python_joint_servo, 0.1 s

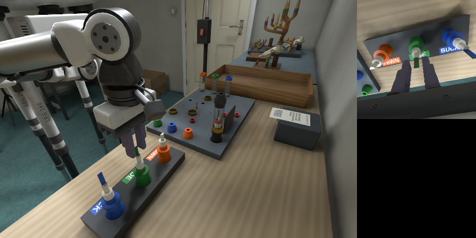R joints 69 102 -79 99 -74 101 -149, 703 -154 139, -6 0 -100, 3 -100 0, 21. Torso joints 541. Camera 947 -325 387, -50 68 -54, 82 57 -4
arm.servo_j([1.208, 1.780, -1.386, 1.736, -1.299, 1.762, -2.603])
arm.gripper.move(0.021)
torso.move(0.541)

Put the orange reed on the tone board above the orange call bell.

arm.servo_j([1.189, 1.813, -1.351, 1.734, -1.259, 1.788, -2.572])
